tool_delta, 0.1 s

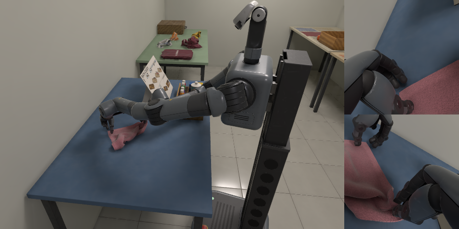R -173 739 1143, -5 100 3, -82 -6 56, 0, tips 17 38 124, 24 55 126, 6 52 124, -14 42 56. L -363 765 1093, 0 100 0, 48 0 -88, 33, tips 17 -22 123, 26 -71 124, 6 -72 124, -13 -40 67. Base. Camera 789, 0 52 85, 100 1 0

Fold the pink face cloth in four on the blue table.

R500500500t503531486i499481492m500488493r500500500 L501501503500500500501t500500500i500500500m500500500r500500500 B500500500
